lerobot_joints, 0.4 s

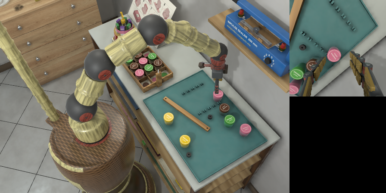R joints 28 33 29 74 1 36 36, 644 -328 950, 12 -5 -99, 90 42 9, 72. Torso joints 310. Base. Camera -272 -652 2199, 42 40 -82, 60 -80 -8
{"j1.pos": 28.5, "j2.pos": 32.7, "j3.pos": 29.2, "j4.pos": 74.4, "j5.pos": 1.2, "j6.pos": 35.9, "j7.pos": 36.1, "grip.pos": 54, "t1.pos": 309.8, "forward.pos": 0.0, "left.pos": 0.0, "turn_left.pos": 0.0}

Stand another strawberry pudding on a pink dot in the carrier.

{"j1.pos": 29.9, "j2.pos": 36.9, "j3.pos": 27.9, "j4.pos": 70.8, "j5.pos": 0.8, "j6.pos": 38.9, "j7.pos": 35.8, "grip.pos": 54, "t1.pos": 309.7, "forward.pos": 0.0, "left.pos": -0.1, "turn_left.pos": 0.0}
